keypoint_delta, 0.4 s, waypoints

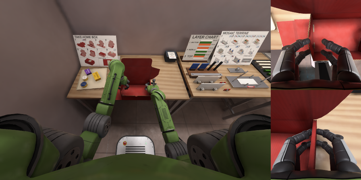R 135 669 481, -5 59 81, 100 0 6, 3, tips 19 -12 145, 18 7 144, -18 6 143, -18 -14 141. L -102 603 422, 1 98 17, 100 0 -6, 30, tips 18 23 147, 18 -23 146, -18 -23 146, -18 23 147. Base. Head 0 57. Camera 715, 0 84 54, 100 0 0

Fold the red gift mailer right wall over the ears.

R500513499496503498505503499t500499500i500501500m500501500r500499500 L500501502496500499505500499t500499499i500500500m500500500r500501499 B500500500
